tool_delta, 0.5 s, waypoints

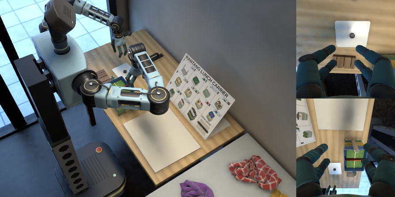R -50 1208 1081, 0 100 1, -83 1 -55, 72, tips 19 -44 131, 19 44 131, -19 44 131, -19 -44 131. L -177 1337 1449, -1 100 0, 56 0 -83, 40, tips 19 28 131, 19 -28 131, -19 -28 131, -19 28 131. Base. Camera 2312, 0 78 63, 100 0 0

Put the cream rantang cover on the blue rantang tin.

R605456393499501500501t500500500i500500500m500500500r500500500 L493528613500501500499t500500500i500500500m500500500r500500500
